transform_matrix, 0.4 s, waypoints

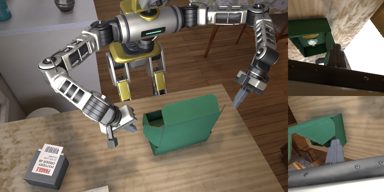R 510 -241 209, 4 54 -84, -6 -84 -54, 0. L 541 179 209, 34 -56 -75, 89 -6 44, 0. Base. Camera 882 -389 952, -53 26 -81, 36 93 6
right matrix: 0.998 -0.055 0.039 0.510 -0.067 -0.842 0.535 -0.241 0.003 -0.537 -0.844 0.209; gripper: 0.000
left matrix: 0.296 0.894 0.337 0.541 0.824 -0.061 -0.563 0.179 -0.483 0.444 -0.755 0.209; gripper: 0.000
base: 0.000 0.000 0.000

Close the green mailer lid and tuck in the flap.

right matrix: 0.998 -0.058 0.040 0.540 -0.070 -0.826 0.559 -0.223 0.001 -0.561 -0.828 0.207
left matrix: 0.400 0.857 0.326 0.576 0.797 -0.150 -0.585 0.151 -0.453 0.494 -0.743 0.209
